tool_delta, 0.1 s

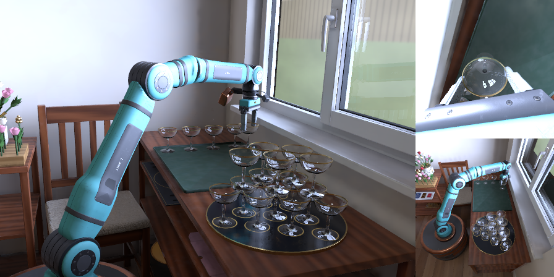R 192 382 1720, 0 100 1, -54 1 -84, 86. Base. Camera 1295, 1 25 97, 100 -3 0

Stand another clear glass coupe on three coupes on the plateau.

R539549480500500515496 B500500500
